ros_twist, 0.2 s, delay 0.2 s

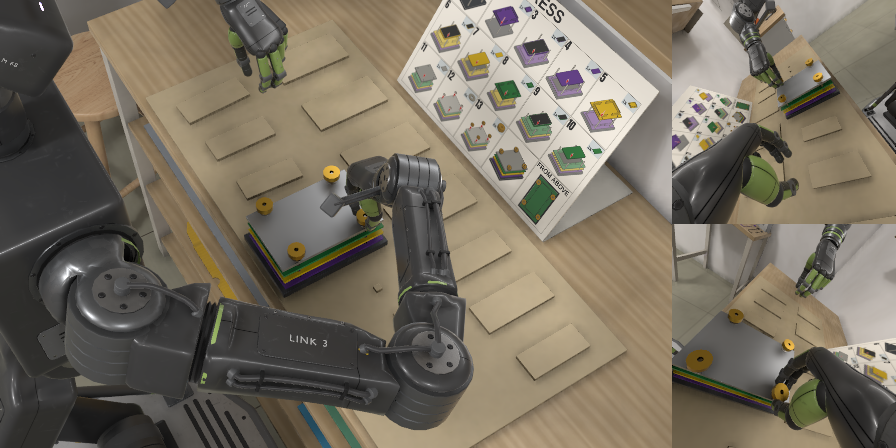R 452 -45 95, -1 -1 -100, 18 98 -1, 17, tips 14 30 124, 23 62 125, 6 62 125, -10 43 56, -22 42 51. L 437 268 129, 0 -1 -100, -25 97 -1, 30, tips 15 -25 125, 24 -69 126, 6 -70 126, -10 -40 66, -21 -39 60. Base. Camera 3 -709 1191, 30 50 -81, 85 -52 0

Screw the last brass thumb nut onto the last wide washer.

right_twist: {linear: {x: 0.002, y: -0.003, z: 0.000}, angular: {x: -0.01, y: -0.02, z: -1.72}}
right_gripper: {position: 0.003}
right_thumb: {thumb_x: 0.000, thumb_y: -0.004, thumb_z: 0.005}
right_index: {index_x: 0.000, index_y: 0.000, index_z: 0.000}
right_middle: {middle_x: 0.000, middle_y: 0.000, middle_z: 0.000}
right_ring: {ring_x: 0.000, ring_y: 0.000, ring_z: 0.000}
right_little: {little_x: 0.000, little_y: 0.000, little_z: 0.000}
left_twist: {linear: {x: 0.000, y: 0.000, z: 0.000}, angular: {x: 0.00, y: 0.00, z: 0.00}}
left_gripper: {position: 0.029}
left_thumb: {thumb_x: 0.000, thumb_y: 0.000, thumb_z: 0.000}
left_index: {index_x: 0.000, index_y: 0.000, index_z: 0.000}
left_middle: {middle_x: 0.000, middle_y: 0.000, middle_z: 0.000}
left_ring: {ring_x: 0.000, ring_y: 0.000, ring_z: 0.000}
left_little: {little_x: 0.000, little_y: 0.000, little_z: 0.000}
cmd_vel: {linear: {x: 0.000, y: 0.000}, angular: {z: 0.00}}
